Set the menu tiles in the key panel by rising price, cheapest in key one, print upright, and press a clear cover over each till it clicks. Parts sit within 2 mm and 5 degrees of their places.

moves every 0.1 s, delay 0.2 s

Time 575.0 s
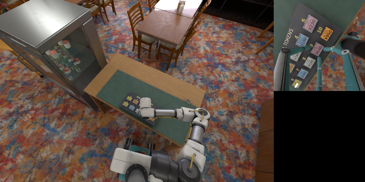C562 R522766331504600505450507414048t500457700i521512700m479512699e607692302

R504511506
R501514502
R500515500
R500516500
Rm500501502
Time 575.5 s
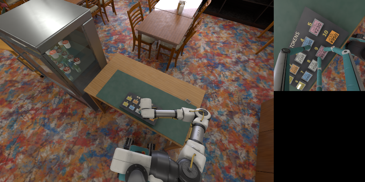C561 R525768335506599510450512414048t500457700i522512699m479512698e608693302

Rm502500502
Ri499501502m503500502
Rm504500502
Rm505500502
R502509500
R502500500
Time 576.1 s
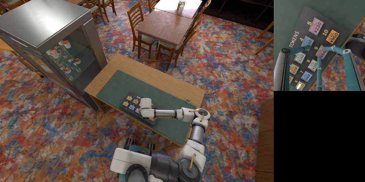C561 R524768336505599510450511414048t500457700i524511698m481511698e608693303

R503492499
R503485499501500499500m497501501
R510481501m495501500
R524481506500500500500m495501500
R542487513498502501500m499500500
R558492519496504502500
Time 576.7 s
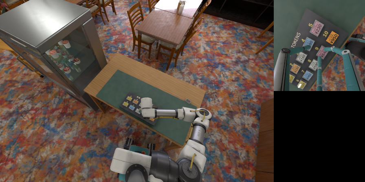C562 R527764335506599510450512414049t500457700i521512700m478513700e611690301

R568495524495506503500m501500500
R573497525494507504500
R575498526494508504500
R575498526493508504500
R575498526493508504500e524482476
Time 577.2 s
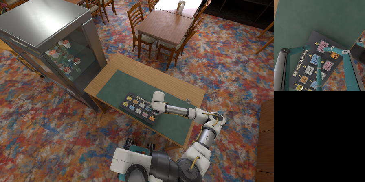C562 R547762342503600505445506416049t500457700i521512700m478513700e623684291

R575498527493507504500
R575498527493507504500
R575499526493508503500
R575498526493508503500
R575499526492508503500
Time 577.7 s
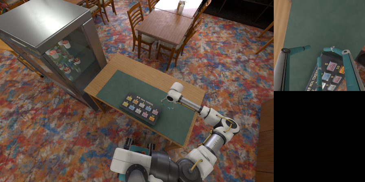C562 R580762353496600493436493423049t500457700i521512700m478513700e633677281

R574498526492508503500
R574499526492508502500
R571501524493507502500e480496527
R566504522494506501500
R557509519496505501500
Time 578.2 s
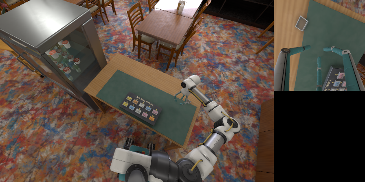C562 R610762364490598483429481433049t500457700i521512700m478513700e629676287

R545516514497503500500
R532519510
R519520504
R509517501
R503512498
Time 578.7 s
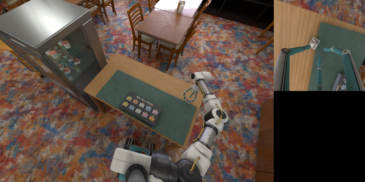C562 R630767370486597478426475438049t500457700i521512700m478513700e617678299

R500506498
R499502498500501499500
hold
hold
hold
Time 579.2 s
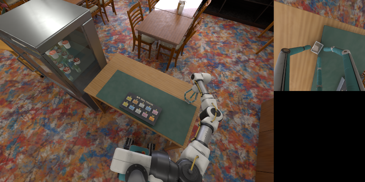C562 R632772370487597478425476438049t500457700i521512700m478513700e615680300

hold
hold
hold
R497498497
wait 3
R498498498
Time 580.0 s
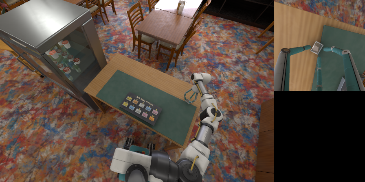C562 R632772370487597478425476438049t500457700i521512700m478513700e615680299

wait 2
R499503496500500501500
R499508494501500502500
R498512493
R498513493
R497510495
